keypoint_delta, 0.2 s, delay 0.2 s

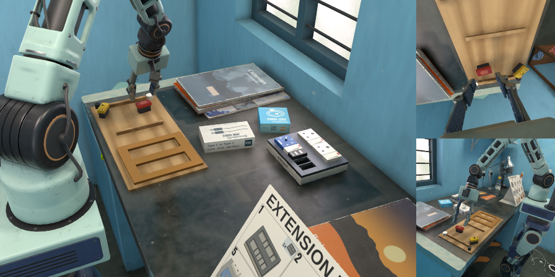R -196 624 1127, -23 90 38, -85 0 -53, 56. Base. Camera 705, 0 58 82, 100 0 0

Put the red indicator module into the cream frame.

R500522500 B500500500
